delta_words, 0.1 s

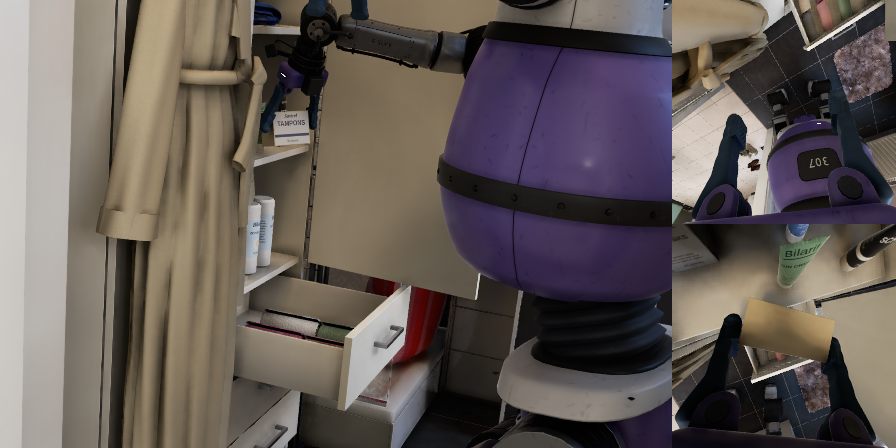R -72 217 1729, -21 92 33, 78 -5 62, 96. L 4 -2 1399, 0 100 0, 58 0 81, 100. Camera 1031, 2 23 97, 100 -10 0

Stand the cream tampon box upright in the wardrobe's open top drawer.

R right 21 down 10 away 16 tipnear 1 cw 8 tipright 4 close 4 L right 0
